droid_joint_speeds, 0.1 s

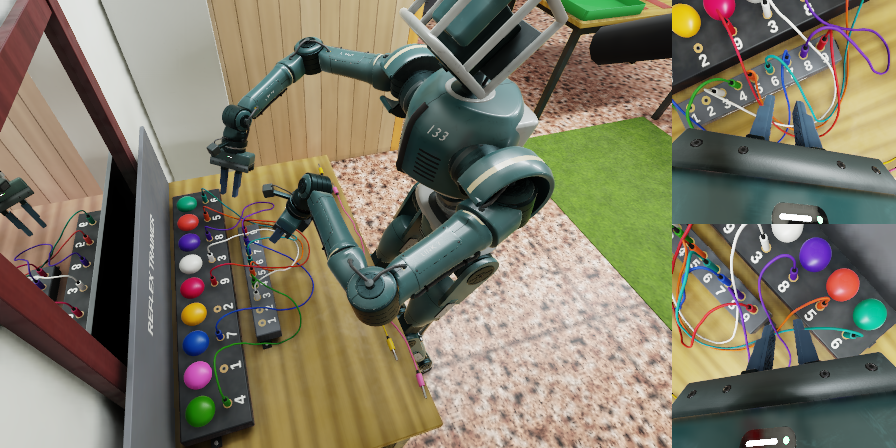R joints 84 52 -97 89 -86 50 -25, 565 -221 146, 31 37 -88, 85 -53 8, 25. L joints 75 19 -91 107 -133 77 54, 463 -27 147, 46 -19 -87, -58 -80 -13, 25. Torso joints 440. Base. Camera 511 611 930, -20 -61 -76, -96 29 2

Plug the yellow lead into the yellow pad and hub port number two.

[0.32, 0.33, -0.13, 0.65, -0.33, 0.65, 0.21, 0.77, 0.24, 0.31, 0.01, 0.42, 0.63, 0.45, -0.48, 0.77, 0.001, 0.000, 0.000, 0.00]
